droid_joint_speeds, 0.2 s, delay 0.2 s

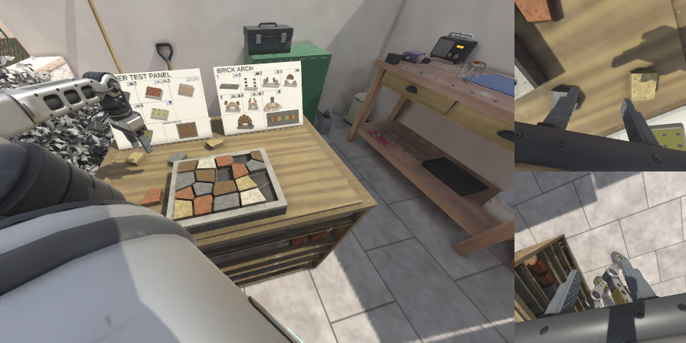R joints 96 86 -89 117 -86 97 -102, 345 -383 208, 0 0 -100, -72 -70 1, 58. L joints 102 104 -109 75 -90 82 -19, 239 666 111, 0 -1 -100, -16 99 -1, 62. Torso joints 444. Base. Head 37 47. Camera 103 48 497, 54 41 -73, 60 -80 0

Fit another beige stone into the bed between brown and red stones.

[0.00, 0.00, 0.00, 0.00, 0.00, 0.00, 0.00, 0.47, -0.18, -0.42, -0.36, -1.02, 0.65, -0.21, -0.19, 0.44, 0.000, 0.000, 0.000, 0.00, 0.00, 0.00]
